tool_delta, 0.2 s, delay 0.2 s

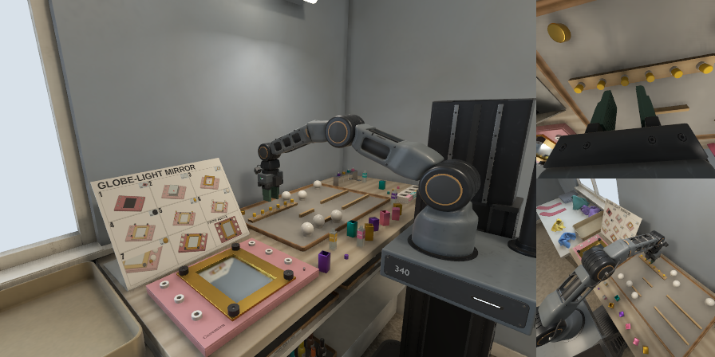R 0 368 1103, 0 100 0, 72 0 70, 33. Base. Camera 450, -1 25 97, 100 3 0

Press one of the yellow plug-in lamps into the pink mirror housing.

R504500540 B500500500
